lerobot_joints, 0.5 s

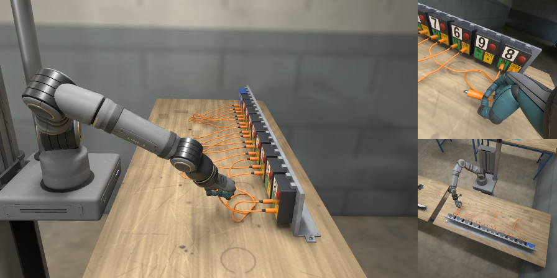R joints 76 49 61 102 -11 33 -12, 504 -107 915, -12 46 -88, 99 -1 -14, 0, tips 14 28 90, 16 43 91, 6 37 55. Torso joints 539. Base. Camera 440 -879 1422, 4 92 -40, 100 -3 3
{"j1.pos": 76.4, "j2.pos": 48.5, "j3.pos": 61.2, "j4.pos": 101.9, "j5.pos": -11.3, "j6.pos": 32.8, "j7.pos": -12.2, "grip.pos": 0, "thumb_x.pos": 14.4, "thumb_y.pos": 28.3, "thumb_z.pos": 90.2, "index_x.pos": 15.9, "index_y.pos": 43.4, "index_z.pos": 91.4, "middle_x.pos": 5.7, "middle_y.pos": 37.4, "middle_z.pos": 55.5, "t1.pos": 539.2, "forward.pos": 0.0, "left.pos": 0.0, "turn_left.pos": 0.0}

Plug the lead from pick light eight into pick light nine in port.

{"j1.pos": 41.5, "j2.pos": 22.9, "j3.pos": 27.9, "j4.pos": 116.3, "j5.pos": -1.8, "j6.pos": 7.9, "j7.pos": 35.3, "grip.pos": 0, "thumb_x.pos": 14.7, "thumb_y.pos": 32.1, "thumb_z.pos": 88.9, "index_x.pos": 16.5, "index_y.pos": 40.2, "index_z.pos": 89.8, "middle_x.pos": 5.7, "middle_y.pos": 37.6, "middle_z.pos": 55.5, "t1.pos": 539.1, "forward.pos": 0.2, "left.pos": 0.0, "turn_left.pos": 0.0}
